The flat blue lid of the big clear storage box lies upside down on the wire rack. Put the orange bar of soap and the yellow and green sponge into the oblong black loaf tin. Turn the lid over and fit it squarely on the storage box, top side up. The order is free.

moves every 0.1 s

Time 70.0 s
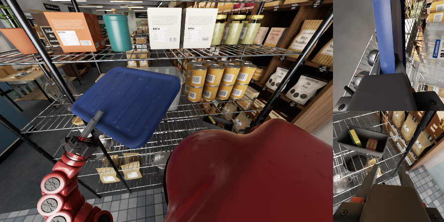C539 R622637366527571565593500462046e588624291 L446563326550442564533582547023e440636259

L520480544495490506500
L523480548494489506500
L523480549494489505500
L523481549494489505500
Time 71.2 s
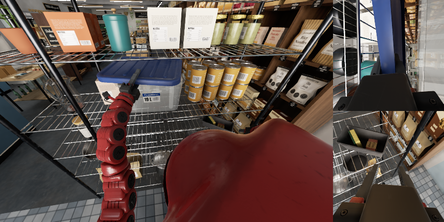C539 R622637365527571565593500462046e588624291 L467548379523467591504594533023e457610286

L523493549494488500500
L521493544494488500500
L518493537495490501500
L514494527497492501500
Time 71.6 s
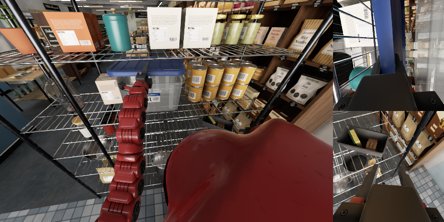C539 R622637365527571565593500462046e588624291 L474546396509474596500597526023e467598294

L509496518498495500500
L504496508
L501496502500499500500
hold
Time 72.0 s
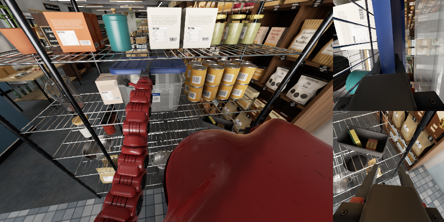C539 R622637365527571565593500462046e588624291 L477546401505477597498597523023e470593296

hold
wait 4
L500497497502500501500
hold
hold
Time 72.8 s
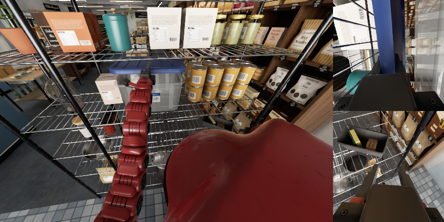C539 R622637365527571565593500462046e588624291 L476546401505477597498597523023e470593296

hold
L500498498500500500500
L500500499498500499500
L499501500496499499500
L499503501495499499500
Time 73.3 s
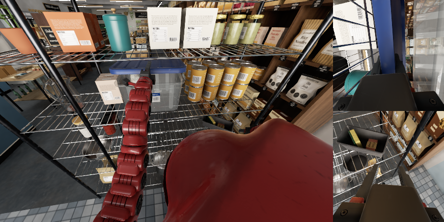C539 R622637365527571565593500462046e588624291 L476546402504480598498598520023e470592296

L499503501494499499500
L499503501494499499500
L500502501494499500500
L500502501494500500500
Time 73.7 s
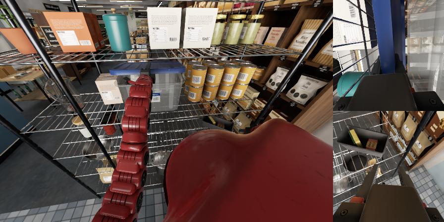C539 R622637365527571565593500462046e588624291 L476548403503489599499599511023e471588297

L501502501495500500500
L500501500496500500500
L500503498496500500500
L500502496497500500500
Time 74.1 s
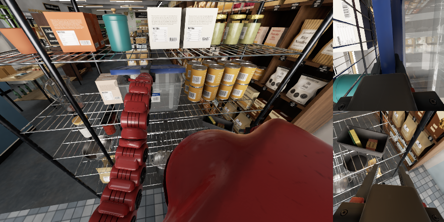C539 R622637365527571565593500462046e588624291 L476549404503496600499600504023e470584297

L500502493
L500503492499500500500
L501503491498500500500
L501502491497500500500
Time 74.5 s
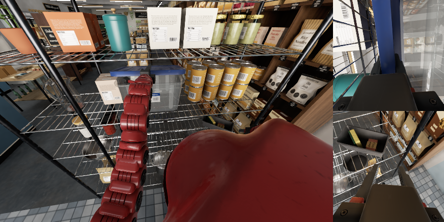C539 R622637365527571565593500462046e588624291 L476551402503497600500600503023e471587297

L501502491497500500500
L501505492496500500500
L500507493496500499500
L500508495495500499500
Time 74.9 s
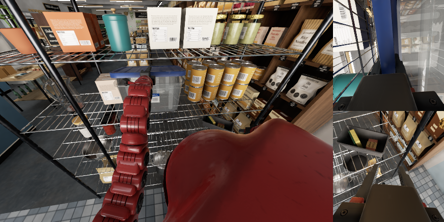C539 R622637365527571565593500462046e588624291 L476553400503500600500600500023e471588296

L500506496
L501504497495500500522
L501502497
hold
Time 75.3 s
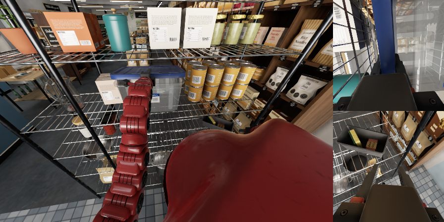C539 R622637365527571565593500462046e588624291 L476555400503504600500600496026e471587296

hold
hold
hold
hold
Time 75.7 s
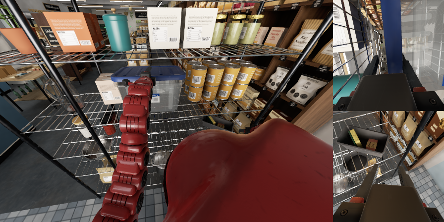C539 R622637365527571565593500462046e588624291 L476556400503506600500600494046e471587296

hold
L500497498501500500500
L500496497502500500500
L500495496503500500500
L500495495504500500500
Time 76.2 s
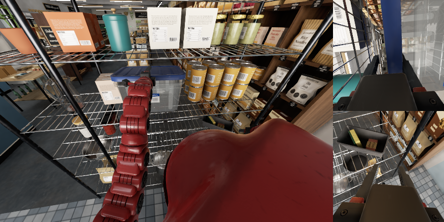C539 R622637365527571565593500462046e588624291 L476555399503503600500600497046e471587296

L500496491
L500498486500500500500
L500499480498500500500
L500501475496500500500
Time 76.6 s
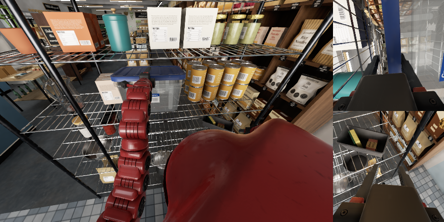C539 R622637365527571565593500462046e588624291 L476555395503503600500600497046e472590294

L500500472
L500499471
L500496472
L500495474499500500474
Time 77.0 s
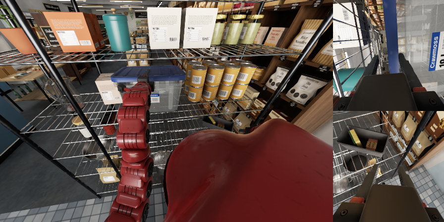C539 R622637365527571565593500462046e588624291 L476555385503505600500600495046e475593290

L500489482
L500487493499498500500
L499488512499496500500
L498492528499495500500
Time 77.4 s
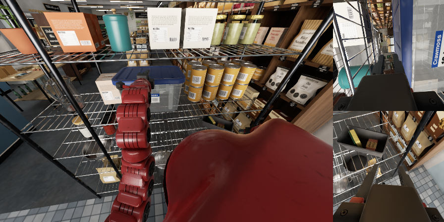C539 R622637366527571565593500462046e588624291 L476551384501506600501600494020e476590290

L497498540498494500500
L496500544498494500500
L497503542498495500500
L496503537
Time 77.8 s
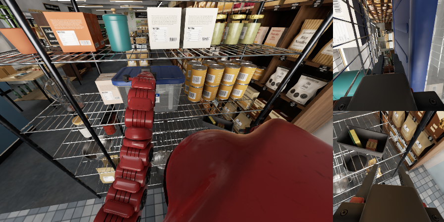C539 R622637365527571565593500462046e588624291 L475551399494508599501600492020e475581296

L497505527499498500500
L499502518
L500501508
hold
